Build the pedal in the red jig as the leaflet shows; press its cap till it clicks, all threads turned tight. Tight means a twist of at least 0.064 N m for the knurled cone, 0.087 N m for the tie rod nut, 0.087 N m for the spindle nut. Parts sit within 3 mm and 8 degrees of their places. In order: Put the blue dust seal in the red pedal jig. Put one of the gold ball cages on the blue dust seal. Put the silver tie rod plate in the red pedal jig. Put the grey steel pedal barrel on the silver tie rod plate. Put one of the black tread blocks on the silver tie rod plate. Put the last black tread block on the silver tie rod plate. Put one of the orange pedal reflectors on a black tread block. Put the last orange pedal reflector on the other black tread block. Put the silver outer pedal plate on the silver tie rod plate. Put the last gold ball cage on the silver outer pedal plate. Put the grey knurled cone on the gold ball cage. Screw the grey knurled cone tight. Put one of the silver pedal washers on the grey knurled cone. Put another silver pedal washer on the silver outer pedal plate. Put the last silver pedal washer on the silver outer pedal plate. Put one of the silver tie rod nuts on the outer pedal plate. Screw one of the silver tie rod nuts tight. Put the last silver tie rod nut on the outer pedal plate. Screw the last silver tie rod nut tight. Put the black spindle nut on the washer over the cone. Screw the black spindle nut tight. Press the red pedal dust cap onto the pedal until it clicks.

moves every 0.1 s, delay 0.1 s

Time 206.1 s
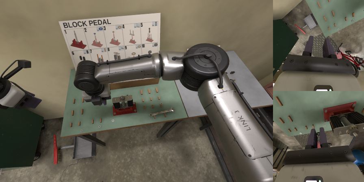C561 R463622306500600500599500514011e544565303 L402606298509598515584500446031e355570222 E492560

R543476505
R537482505
R523497503
R509510501
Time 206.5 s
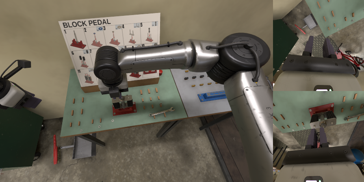C561 R481612308500600500599500514011e562560304 L402606298509598515584500446031e355570222 E492560

R501511500
hold
hold
hold
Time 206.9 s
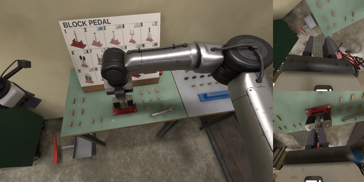C561 R483615308500600500599500514011e564562304 L402606297509598515584500446031e355569222 E492560

hold
hold
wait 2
R499504500
R499508501
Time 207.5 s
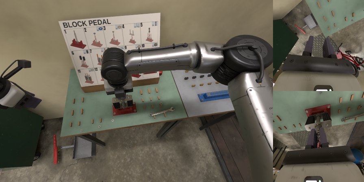C561 R483615308500600500599500514011e564562304 L402606298509598515584500446031e355570222 E492560

R499510501
R500508501
R500508500
R500507500
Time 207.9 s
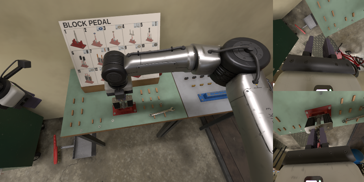C561 R483618308500600500599500514011e564564304 L402606298509598515584500446031e355570222 E492560

hold
R500501500
Re499497500
hold
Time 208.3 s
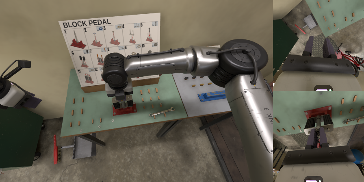C561 R483620308500600500599500514011e564565304 L402606298509598515584500446031e355569222 E492560

hold
hold
R500500500500500500506
hold
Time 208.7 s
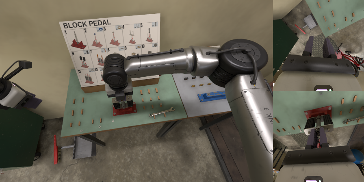C561 R483621308500600500599500514011e564565304 L402607298509598515584500446031e355570222 E492560

hold
hold
R500498500
R501490500
R505482501500498500500 L501500500500500500490
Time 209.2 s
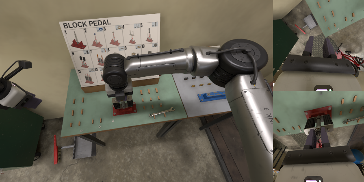C561 R483620308500600500599500514017e564564304 L402607298509598515584500446031e355570222 E492560

R520482504501494501500 L504502498499505500500
R538487507503491501500 L510506496499511501500
R551492509503488500500e550493492 L518516491498519502500
R555494510503487500500e554494488 L525526488498527502500
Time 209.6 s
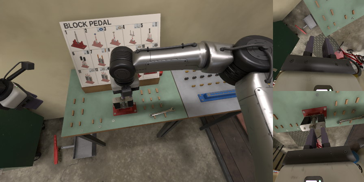C561 R491614310499600502598501521017e573561303 L404608297510599513580500440024e355570223 E492560

R556495510503486501500e554499485 L528533485497533503500
R555495510503486501500e555501482 L530536483497537504500
R555495510503486501500e554500478 L531538482498538504500
R555495510503486501500 L532539482498539504500
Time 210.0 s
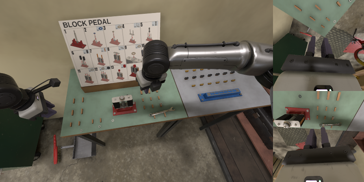C561 R514611314497600506592500540017e595560297 L415620291509599505546500411021e356574227 E492560

R556495510503486501500 L531538482499538505500
R556495510503486501500 L529537483500537505500
R555495510503486502500 L526534484500534504500
R554495510502486502500 L522530486500529503500e510511517
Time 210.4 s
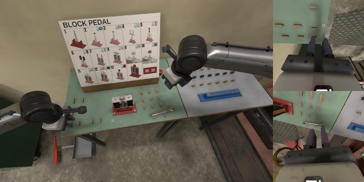C561 R537609318493599510582500558017e617561285 L428636283504600500493500400021e360580235 E492560

R552496509502487502500 L514523491500519502500
R547496508502488502500 L506517496501509501500
R536497506502491501500 L501509499
R524498504501494500500 L500503499500501500500
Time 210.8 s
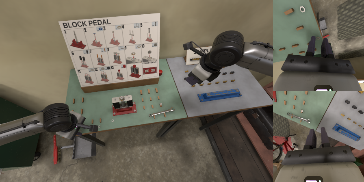C561 R559607321488599511569500572017e632564271 L434646279500600500463500407021e364585240 E492560

R512499503500497500500
hold
hold
hold
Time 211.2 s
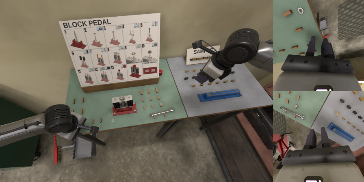C561 R565606323486598511565500576017e635565267 L434647279500600500462500407021e364585241 E492560

hold
L500508500
L500516500
L500518499
L501514500
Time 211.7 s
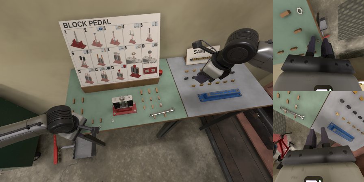C561 R565606323487598511565500576017e635565267 L434650279500600500463500407021e364587241 E492560

L500509500
hold
hold
L499501500500500500497
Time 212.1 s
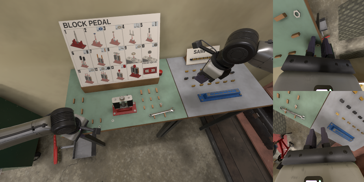C561 R565606323487598511565500576017e635565267 L435654279500600500462500407021e365588241 E492560

hold
hold
L500501500500500500497
hold
L500501499500500500497
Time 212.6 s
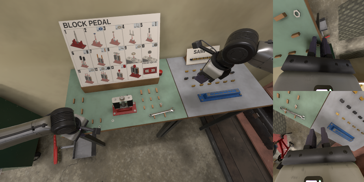C561 R565606323487598511565500576017e635565267 L435654279500600500462500407015e365588241 E492560

hold
L500501500500500500497
hold
L500501500
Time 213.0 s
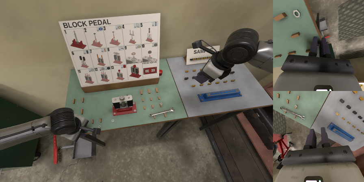C561 R565606323487598511565500576017e635565267 L435654279500600500462500407011e365588241 E492560

hold
hold
L500491500500499500496
L503480501500499500508
L513472507
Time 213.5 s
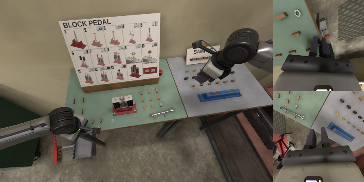C561 R565606323487598511565500576017e635565267 L435652279500600500463500407010e364588241 E492560

L525470514
L536470519
L542471522e530487542
Re500496499 L544471523e534487542
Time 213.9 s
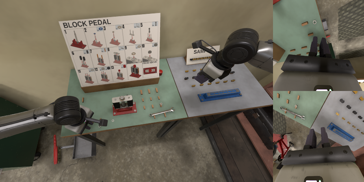C561 R565606323487598511565500576017e635565267 L446639285500600500463500407011e370584250 E492560

L544471523e537486540
L544471522e538488536
L545471522e541487534
L545471523
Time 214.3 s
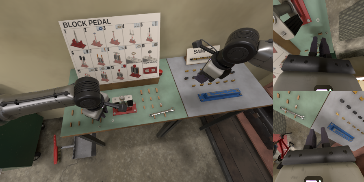C561 R565606323487598511565500576017e635564267 L464627294500600500463500407011e385579266 E492560

L544471523
L543471522
L542473522
L537487519
